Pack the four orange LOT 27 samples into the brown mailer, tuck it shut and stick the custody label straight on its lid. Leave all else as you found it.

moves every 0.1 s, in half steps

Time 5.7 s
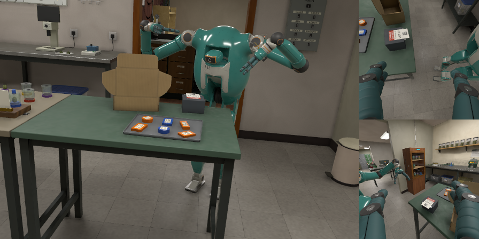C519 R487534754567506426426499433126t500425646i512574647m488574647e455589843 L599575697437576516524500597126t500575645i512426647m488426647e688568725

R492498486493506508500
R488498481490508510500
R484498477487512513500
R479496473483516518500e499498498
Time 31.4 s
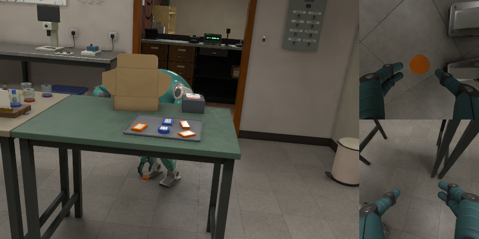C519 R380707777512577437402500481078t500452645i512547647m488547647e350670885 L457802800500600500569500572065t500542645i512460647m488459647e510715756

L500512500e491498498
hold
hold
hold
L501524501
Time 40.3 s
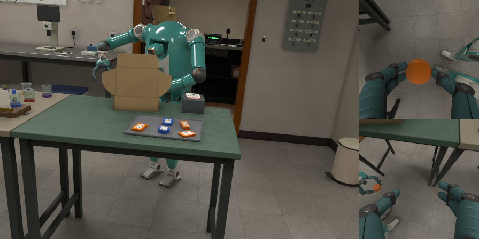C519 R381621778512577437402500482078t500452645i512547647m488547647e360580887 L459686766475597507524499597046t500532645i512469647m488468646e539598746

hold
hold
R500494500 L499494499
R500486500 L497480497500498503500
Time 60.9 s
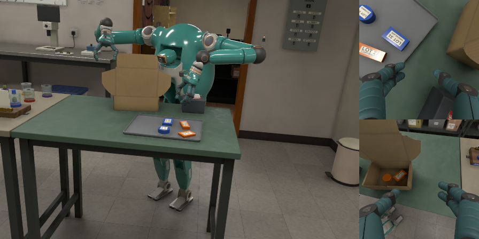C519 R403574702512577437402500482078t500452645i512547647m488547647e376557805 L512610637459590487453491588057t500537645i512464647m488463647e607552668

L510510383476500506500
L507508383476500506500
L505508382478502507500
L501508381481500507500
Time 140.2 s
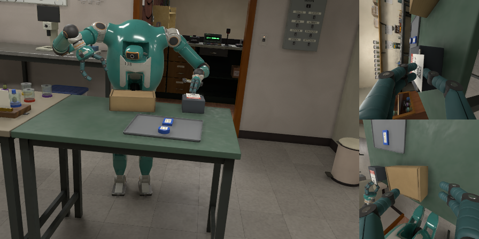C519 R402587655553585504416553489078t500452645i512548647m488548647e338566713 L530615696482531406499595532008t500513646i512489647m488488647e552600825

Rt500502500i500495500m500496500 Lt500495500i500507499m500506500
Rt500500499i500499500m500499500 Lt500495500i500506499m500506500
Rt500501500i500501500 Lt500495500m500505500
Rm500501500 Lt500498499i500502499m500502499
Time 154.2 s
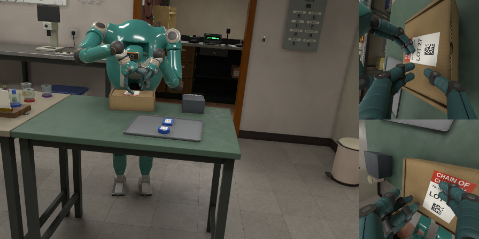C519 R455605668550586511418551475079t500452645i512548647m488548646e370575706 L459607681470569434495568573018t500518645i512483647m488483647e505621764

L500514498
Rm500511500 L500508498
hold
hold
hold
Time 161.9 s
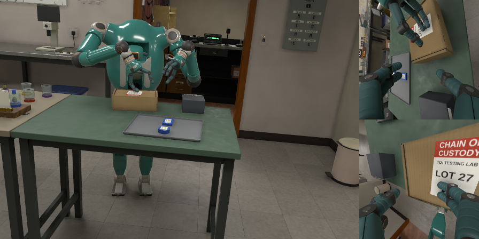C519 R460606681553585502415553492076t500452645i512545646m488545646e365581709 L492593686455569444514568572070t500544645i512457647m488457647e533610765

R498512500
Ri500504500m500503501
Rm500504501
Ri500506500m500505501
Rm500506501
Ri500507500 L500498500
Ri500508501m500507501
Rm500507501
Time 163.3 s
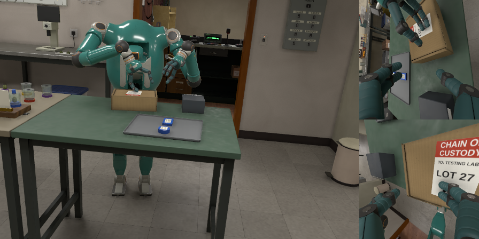C519 R459605681552585502415552492081t500452645i512550647m488550647e365581709 L492593686455569444514568572070t500544645i512457647m488457647e533610765

R478464499498500498500
R456452499496498497500i500499500m500499500
R426456501491496495500i500495500m500495500
R401464500489496495500i500494500m500494500e412498525
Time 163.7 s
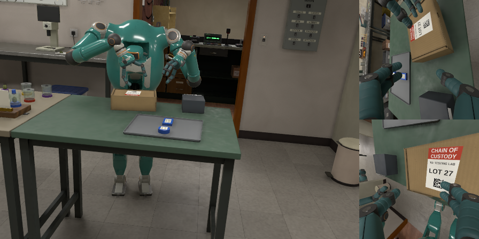C519 R447596681554584498417554488081t500452645i512550647m488550647e356578710 L492593686455569444514568572070t500544645i512457647m488457647e534610765

R389470499487496495500e404500536
R385472502485496496500e398496543
R383472502485496496500e397492551
R383472500487496495500e402490558
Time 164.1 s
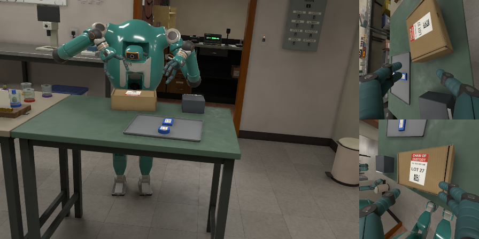C519 R422589681557581491419555480078t500452645i512548647m488548647e335577719 L492593686455569444514568572070t500544645i512457647m488457647e533610765

R383470500487496495500e407486564
R385474500487496495500e416484569
R391474499487496495500e426484570
R409476501487496495500e443486559
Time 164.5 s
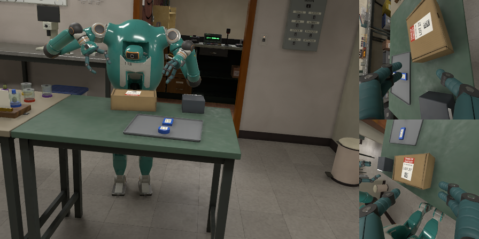C519 R399582682561578484422556472078t500452645i512548647m488548647e317574733 L492592686455569444514568572070t500544645i512457647m488457647e533610765

R438488502
R468494500496498500500
R488496497498500500500
hold
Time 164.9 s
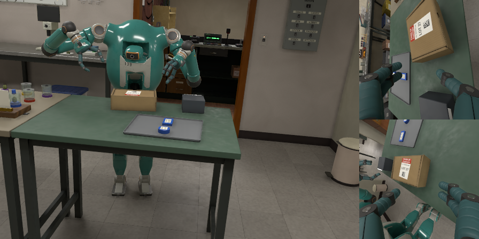C519 R392581682562577482422555469078t500452645i512548647m488548647e311573739 L492593686455569444514568572070t500544645i512457647m488457647e534610765

hold
hold
hold
hold
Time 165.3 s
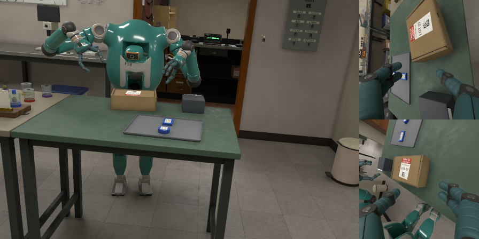C519 R392581682562577482422555470078t500452645i512548647m488548647e311573739 L492593686455569444514568572070t500544645i512457647m488457647e534610765

hold
hold
hold
hold
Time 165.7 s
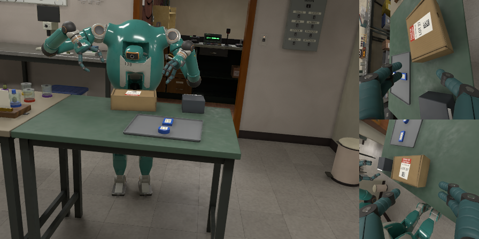C519 R392581682562577482422555470078t500452645i512548647m488548647e311573739 L492593686455569444514568572070t500544645i512457647m488457647e534610765

done
